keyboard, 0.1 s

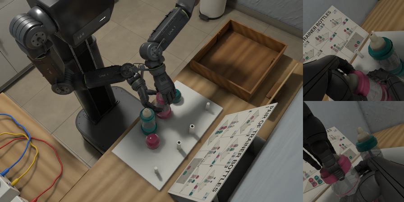R -20 988 592, 91 34 -24, -25 0 -97, 51, tips 13 7 105, 18 70 105, 4 71 105, -10 69 102, -23 66 91. L -15 935 590, 0 100 0, -49 0 87, 52, tips 13 -7 104, 18 -72 105, 3 -72 105, -11 -67 102, -23 -68 92. Base. Camera 1074, -5 85 52, 100 6 0

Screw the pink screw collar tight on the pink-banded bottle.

R> x15 L> a1 f1 w1 e9 x15
